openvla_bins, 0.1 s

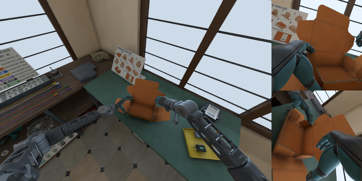R 191 116 662, 12 37 92, -75 -57 33, 80, tips 15 -1 124, 21 94 125, 4 94 125, -12 95 121. L -44 135 762, 84 38 39, -24 90 -36, 96, tips 14 22 117, 21 -114 119, 10 -119 118, -14 -117 117. Base. Camera 725, 0 -65 -76

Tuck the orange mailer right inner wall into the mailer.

147 134 128 135 126 128 213 128 128 128 128 128 128 128 128 128 128 128 128 128 128 128 128 128 128 255 128 128 128 128 128 128 128 128 128 128 128 128 128 128 128
